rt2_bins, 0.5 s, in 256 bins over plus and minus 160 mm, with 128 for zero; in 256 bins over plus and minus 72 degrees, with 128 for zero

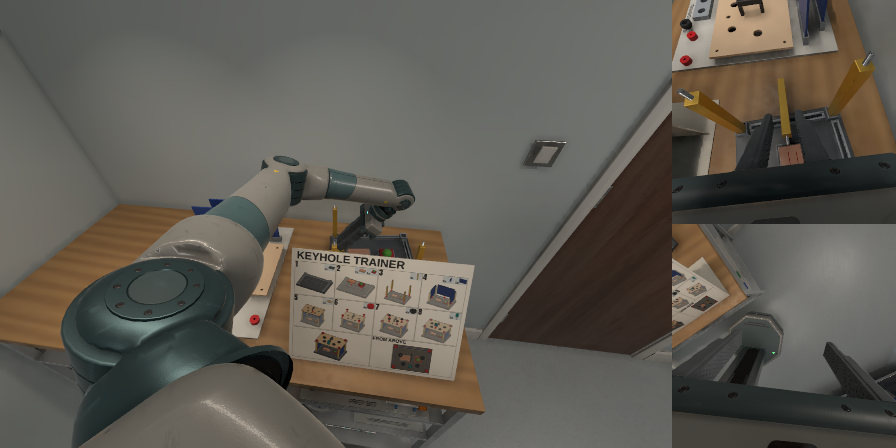R 467 -234 502, 0 0 -100, 0 -100 0, 128. L 549 515 93, -45 46 -76, 72 70 0, 34. Base. Head 47 41. Camera 113 63 722, 51 56 -66, 74 -68 0

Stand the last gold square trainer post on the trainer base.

0 128 128 128 128 128 128 0 127 129 115 128 128 128 187 128 128 128 128 128
